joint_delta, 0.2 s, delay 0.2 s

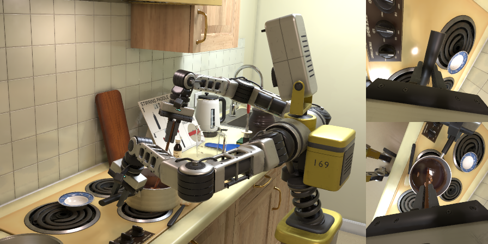R joints 108 -13 -82 61 -80 88 -58, 425 177 249, 11 21 -97, 70 68 22, 9. L joints 67 80 -68 109 -108 71 123, 465 402 93, 41 4 -91, 91 3 42, 23. Torso joints 466. Base. Camera -375 1341 673, 52 -81 -25, -83 -55 4

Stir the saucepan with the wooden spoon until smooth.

R493498494497499500497491 L500499500499499500505494 B500500500
